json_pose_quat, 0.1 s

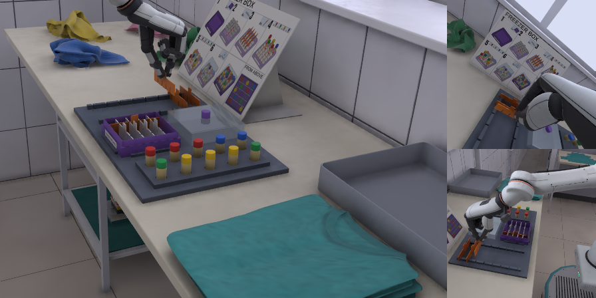R 708 249 974, 9 0 -100, 99 -5 9, 0, tips 21 56 176, 23 74 178, 9 61 96, -14 58 85, -30 58 77. Base. Camera 138 -1096 1460, 44 79 -43, 88 -47 5
{"arm": {"position": [0.708, 0.249, 0.974], "rotation": [0.031, 0.725, 0.687, 0.031], "gripper": 0.000, "thumb": [0.021, 0.056, 0.176], "index": [0.023, 0.074, 0.178], "middle": [0.009, 0.061, 0.096], "ring": [-0.014, 0.058, 0.085], "little": [-0.030, 0.058, 0.077]}, "base": [0.000, 0.000, 0.000]}

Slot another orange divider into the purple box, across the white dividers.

{"arm": {"position": [0.697, 0.237, 0.993], "rotation": [0.029, 0.682, 0.730, 0.032], "thumb": [0.023, 0.068, 0.172], "index": [0.026, 0.061, 0.173], "middle": [0.009, 0.061, 0.093], "ring": [-0.014, 0.058, 0.082], "little": [-0.030, 0.058, 0.076]}, "base": [0.000, 0.000, 0.001]}
